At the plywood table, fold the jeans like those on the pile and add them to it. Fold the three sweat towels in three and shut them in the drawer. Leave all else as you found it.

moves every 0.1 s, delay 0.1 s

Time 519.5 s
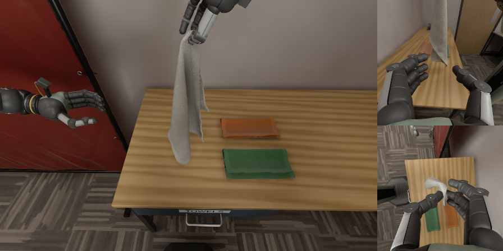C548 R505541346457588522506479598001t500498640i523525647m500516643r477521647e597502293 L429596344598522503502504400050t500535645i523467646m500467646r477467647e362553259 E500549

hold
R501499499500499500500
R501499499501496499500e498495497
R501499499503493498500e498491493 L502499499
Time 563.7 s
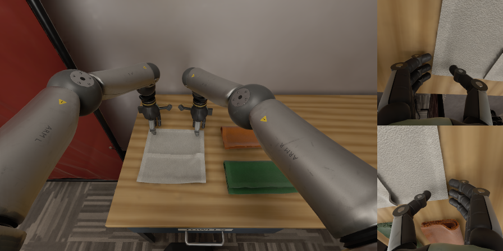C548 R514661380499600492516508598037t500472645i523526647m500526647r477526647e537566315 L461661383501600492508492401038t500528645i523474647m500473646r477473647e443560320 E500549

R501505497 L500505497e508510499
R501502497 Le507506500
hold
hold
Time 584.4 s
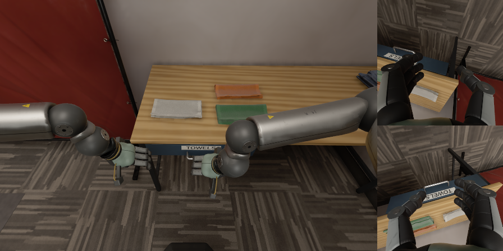C548 R519649323481591538402478502058t500461645i523537647m500537647r477537647e602562311 L454645326521595524402522498069t500544645i523457647m500457647r477457647e375548285 E500549

R503504502506486491500 L499498503503516504500e502495502
R503505502505487490500 L498498503503516503500
R501506503505487489500 L498497503503516503500
R501507503506487489500e481493510 L498498502502516504500
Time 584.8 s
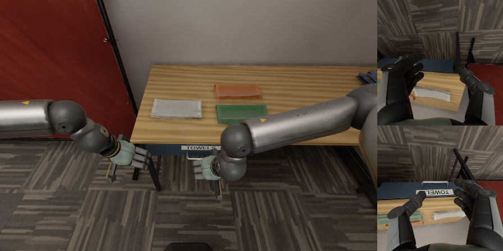C548 R520652324485590542402494480058t500461645i523537647m500537647r477537647e599562312 L453644328521595524404516523069t500544645i523457647m500457647r477457647e375547285 E500549

R502507503506486489500e480488509 L499498503502516504500
R502508504506487489500e481492508 L499498504503516503500
R502509504506487490500e485500505 L499497504503516503500
R501509503505486490500e486502503 L498497503503516504500
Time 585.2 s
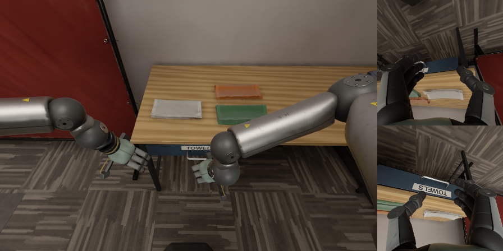C548 R521656326491588548409512460058t500461645i523537647m500537647r477537647e590560316 L452645329522595522412509546069t500544645i523457647m500457647r477457647e375547285 E500549

R502509504505487489500 L499498503502516504500
R502508505506487489500 L499496504502516503500
R501510503506486490500 L498498504503516503500
R501510504506486490500 L499497504503516503500
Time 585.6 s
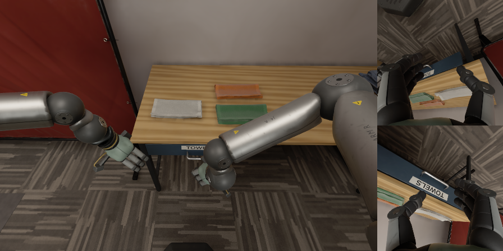C548 R521660329495585553423530444058t500461645i523537647m500537647r477537647e583560318 L452643331522596520426503567069t500544645i523457647m500457647r477457647e376545285 E500549

R502510504505487489500 L499497504503517504500
R502510504505487489500e493509501 L499497504503517504500e506494504
R502510503506486490500e495510499 L499498504502516503500
R502509504506487490500 L499497504502516503500
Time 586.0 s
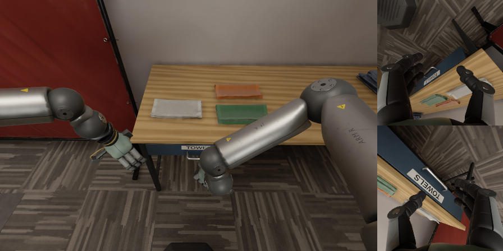C548 R522664331497581559442547433058t500461645i523537647m500537647r477537647e579563318 L451642333522596518446497584069t500544645i523457647m500457647r477457647e376543286 E500549

R501509504505487490500 L499497504503516504500
R501509503505486490500 L499497504503516504500
R502509504506486490500e496504499 L499498504503516503500
R502510504506487490500e500508499 L499497504503516503500
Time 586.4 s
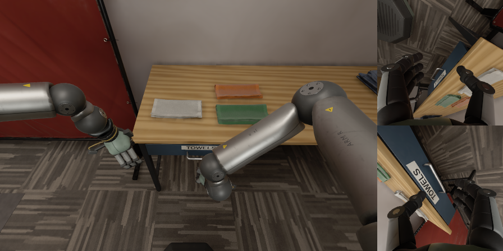C548 R522669333496576565465560428058t500461645i523537647m500537647r477537647e576565319 L450641336521596516469491594069t500544645i523457647m500457647r477457647e378542287 E500549

R502510503505487490500e501506498 L499497503502515504500
R501508503505488491500e500502500 L499498503502514503500
R501506502504490493500e500499500 L500498502502512502500
R501504501503493495500e497497501 L499498502502509502500
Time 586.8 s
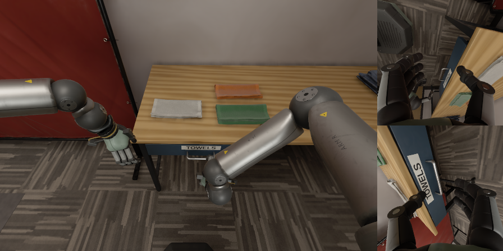C548 R522673336494571570488569429058t500461645i523537647m500537647r477537647e575568318 L449641337521597515491487599069t500544645i523457647m500457647r477457647e378540288 E500549

R501503500502495496500e496497502 L500498501501506502500
R501501499501497498500
L501499500
R500499499
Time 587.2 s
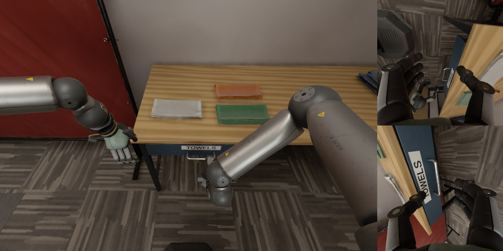C548 R523674336493569572496572430058t500461645i523537647m500537647r477537647e575568319 L449640338520597515499485599069t500544645i523457647m500457647r477457647e379540289 E500549

hold
R500500500t500502500i500498500m500498500r500498500
R499503503502500499500t500505500i500495500m500495500r500495500
R497508507505501498500t500509500i500491500m500491500r500491500
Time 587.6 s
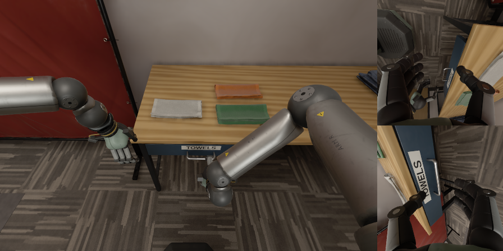C548 R523675337493569572497572431057t500462645i523537647m500537647r477537647e574567319 L449640338520597515499485599069t500544645i523457647m500457647r477457647e379540289 E500549

R495513512508501497500t500505500i500495500m500495500r500495500
R494517515509502497500t500505500i500495500m500495500r500495500
R494518517510502497500t500501500i500499500m500499500r500499500
R495518518510501497500t500506498i500496499m500496499r500497499
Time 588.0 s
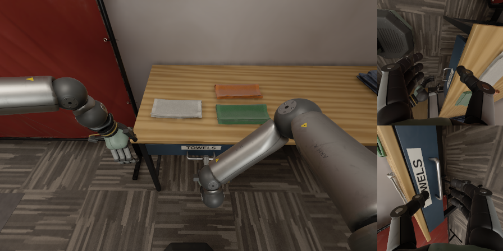C548 R520681343498560580498580440044t500468645i523530647m500530647r477530647e569576317 L449640338520597515499485599069t500544645i523457647m500457647r477457647e379540289 E500549

R497516519506501498500t500502500i500498500m500498500r500499500
R499514520t500502500r500499500
R501512519t500509498i500495499m500495499r500495499
R501510516t500501500i500499500m500499500r500499500e491498500
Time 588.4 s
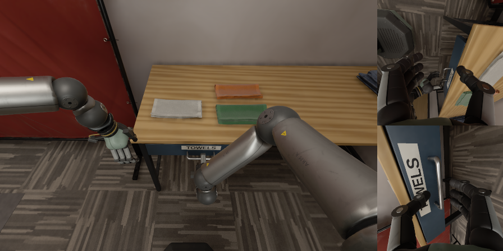C548 R519688352501554584500584446039t500471645i523528647m500528647r477529646e559581316 L449640338520597515499485599069t500544645i523457647m500457647r477457647e379540289 E500549

R500507511t500504500i500498500m500498500r500498500e501502499
R501505507500500500500t500497501i500501500m500501500e504502500
R501502504t500498501i500501500m500501500e502501500
hold
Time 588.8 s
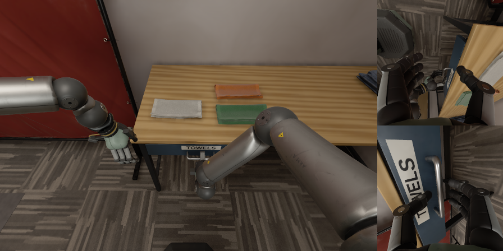C548 R519692357501554584500584446035t500474644i523526646m500526646r477526646e558581316 L449640338520597515499485599069t500544645i523457647m500457647r477457647e379540289 E500549

hold
Rr500501500
Rt500502500i500499500m500499500r500499500
Rt500505500i500496500m500496500r500496500
R501499500
Rt500505500i500496500m500496500r500496500
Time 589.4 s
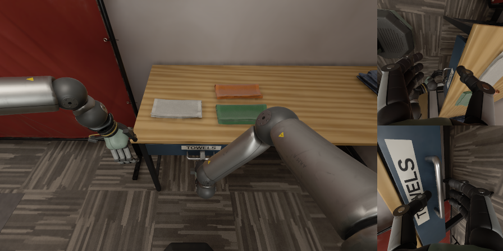C548 R519692357501554584500584446034t500474645i523525646m500526646r477525646e558581316 L449640338520597515499485599069t500544645i523457647m500457647r477457647e379540289 E500549

Rt500505500i500496500m500496500r500496500
Rt500505500i500496500m500496500r500496500
Rt500505500i500496500m500496500r500496500
Rt500505500i500496500m500496500r500496500
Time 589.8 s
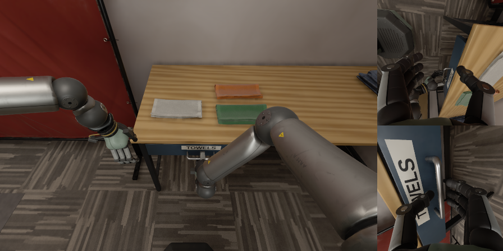C548 R519692357501554584500584446023t500479645i523520646m500521646r477520646e558581316 L449640338520597515499485599069t500544645i523457647m500457647r477457647e379540289 E500549

Rt500505500i500496500m500496500r500496500
Rt500505500i500496500m500496500r500496500
Rt500505500i500496500m500496500r500496500
Rt500505500i500496500m500496500r500496500
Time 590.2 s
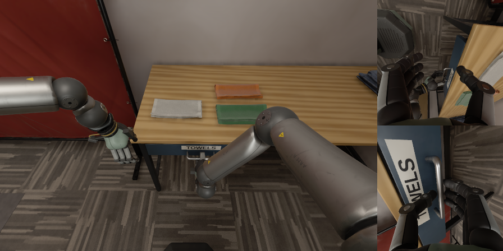C548 R519692357501554584500584446014t500485645i523516646m500516646r477516646e558581316 L449640338520597515499485599069t500544645i523457647m500457647r477457647e379540289 E500549

Rt500505500i500496500m500496500r500496500
Rt500499500i500495500m500496500r500499500
Rt500506497i500498499m500498499r500498499
Rt500518491i500492496m500492496r500492496
Rt500528484i500487494m500487494r500486494
R501499499t500529482i500485493m500485493r500485493
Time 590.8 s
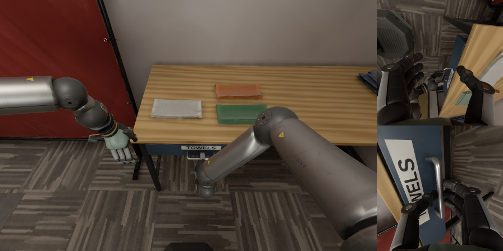C548 R519692357501554584500584446007t500488645i523512646m500512646r477512646e558581316 L449640338520597515499485599069t500544645i523457647m500457647r477457647e379540289 E500549

R501499499t500528483r500485494
Ri500485493
Rt500519488i500486494m500488495r500487495
Rt500514491i500493497m500484494r500493497
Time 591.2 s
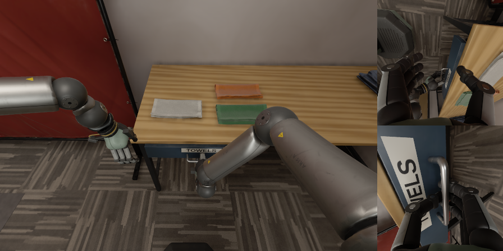C548 R519692357501554584500584446000t500502638i523504642m500512645r477503642e558581316 L449640338520597514499486599069t500544645i523457647m500457647r477457647e379540288 E500549

Ri500493498
R500497498
R500497497t500513491m500482493
R501497494t500514491i500493497
R501497490
R500497487m500481493r500493498
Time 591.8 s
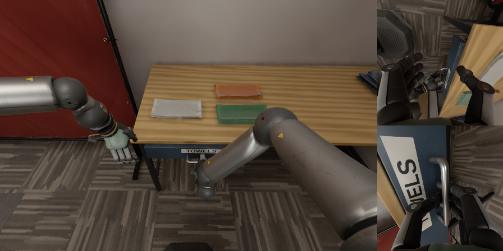C548 R519692357501554584500584446000t500504638i523503643m500513646r477502642e558582315 L449640338520597515499486599069t500544645i523457647m500457647r477457647e379540288 E500549

R500497484i500492496r500493497
R500497482t500514490r500492497
R500497479t500515490m500480492
R500497477
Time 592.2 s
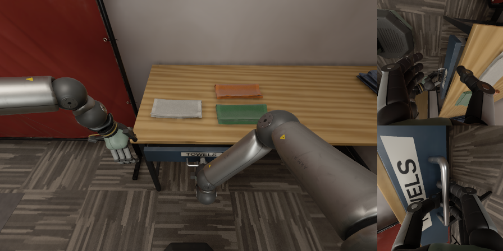C548 R519692351501554584500584446000t500504639i523503643m500513647r477502643e560584315 L449640338520597515499485599069t500544645i523457647m500457647r477457647e379540288 E500549

R500497475i500491496
R500497473
R500497472
R500497471m500479492r500491496
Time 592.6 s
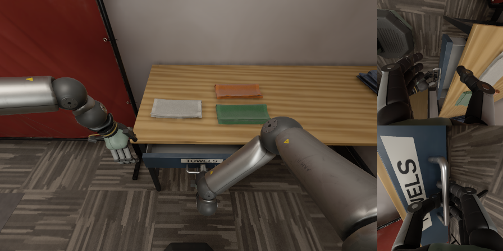C548 R519692342501554584500584446000t500504639i523502643m500514647r477502643e564589313 L449640338520597515499485599069t500544645i523457647m500457647r477457647e379540288 E500549

R500498470t500515489
R500497470
R500497470
R500497470
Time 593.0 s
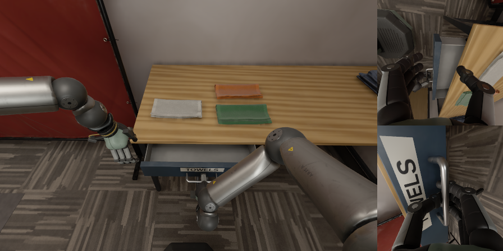C548 R519692330501554584500584446000t500504639i523502643m500513647r477501643e568596310 L449640338520597515499485599069t500544645i523457647m500457647r477457647e379540288 E500549

R500497470i500491496
R500497471500499500500
R500497472
R500497474t500516489
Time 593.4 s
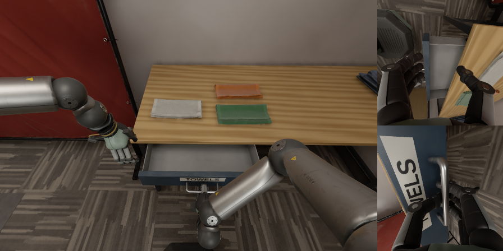C548 R519692319501554584500584446000t500504639i523502643m500513647r477501643e571602306 L449640338520597515499485599069t500544645i523457647m500457647r477457647e379540288 E500549

R500497476
R500497478m500479491
R500497480
R500497483
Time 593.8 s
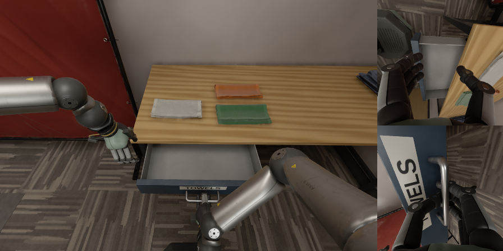C548 R519692310501554584500584446000t500504639i523502643m500513648r477501643e573607302 L449640338520597515499485599069t500544645i523457647m500457647r477457647e379540288 E500549

R500498486r500491496
R500497489
R500497491499500501500
hold
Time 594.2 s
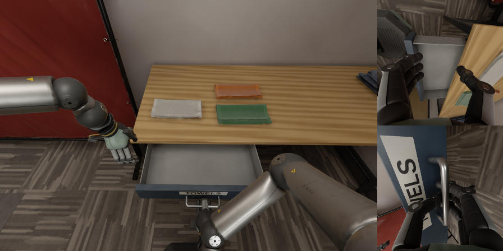C548 R519692305501553584501584447000t500504639i523502643m500513648r477501643e573610300 L449640338520597515499485599069t500544645i523457647m500457647r477457647e379540289 E500549

hold
hold
R500497495
R500497493
R500497489
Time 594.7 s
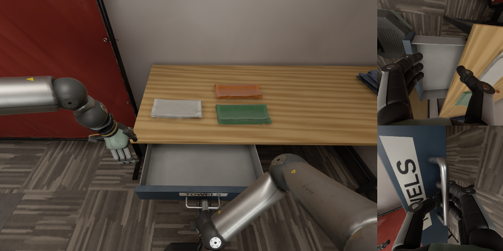C548 R519692304500554584500584446000t500504639i523502643m500513648r477501643e573610299 L449640338520597515499486599069t500544645i523457647m500457647r477457647e379540288 E500549

R500497485
R500497482
R500497481
R500497483
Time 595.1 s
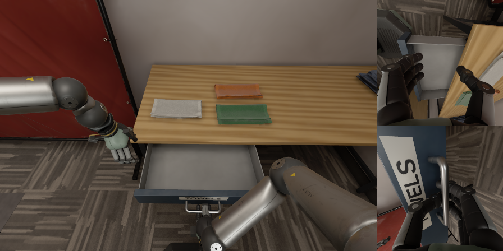C548 R519692299500554584500584446000t500504639i523502643m500513648r477502643e573613297 L449640338520597514499486599069t500544645i523457647m500457647r477457647e379540288 E500549

R500497487i500491496
R500497491
hold
hold
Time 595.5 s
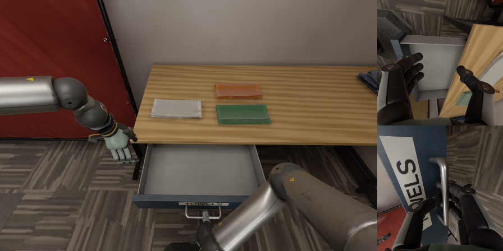C548 R519692295500554584500584446000t500504639i523502643m500514648r477502643e573615295 L449640338520597515499485599069t500544645i523457647m500457647r477457647e379540289 E500549

hold
R501499499500500500500
hold
Rm500478491
hold
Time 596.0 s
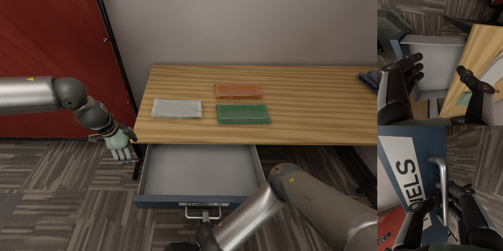C548 R519692295500553585500585447000t500504639i523500643m500514648r477500643e573615295 L449640338520597515499485599069t500544645i523457647m500457647r477457647e379540289 E500549

R501499499500500500500
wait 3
Rt500512492i500495498m500484494r500495498
Rt500504498i500499500m500495499r500499500
Rt500499500i500501500m500501500r500501500
hold
Rt500499499i500500499m500500499r500500499
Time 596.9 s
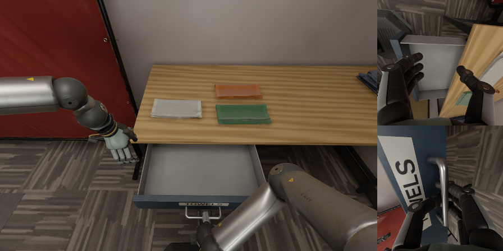C548 R519693295501553585500585447000t500503640i523501643m500516649r477501643e573615295 L449640338520597515499485599069t500544645i523457647m500457647r477457647e379540289 E500549

Ri500500499m500500499r500500499
Rt500497500i500503500m500502500r500503500
Rt500489502i500510501m500504499r500510501
Rt500482504i500517503m500507499r500517503
Rt500479504i500519503m500509499r500518503
Rt500480503i500516502m500510499r500515502
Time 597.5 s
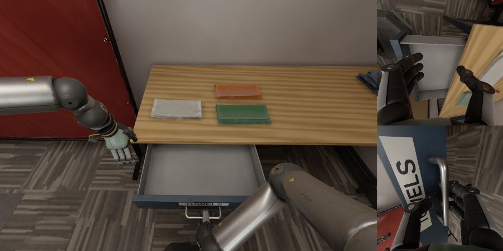C548 R519692295500553585500585447007t500494641i523510644m500519647r477510644e573615296 L449640338520597515499485599069t500544645i523457647m500457647r477457647e379540289 E500549

Rt500486502i500508501m500506500
Rt500488502m500502500
Rt500488502i500501500m500499500
Rt500489502m500498500
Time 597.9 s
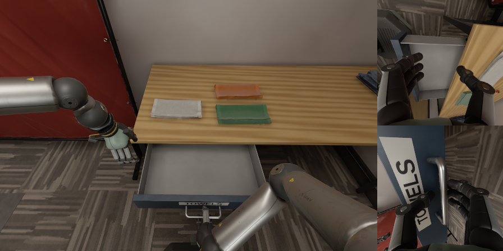C548 R519692294500554584500584446031t500480643i523524646m500528647r477524646e573615295 L449640339520597515499485599069t500544645i523457647m500457647r477457647e379540289 E500549

Rt500489502m500498500
hold
Rt500492502m500499500
hold
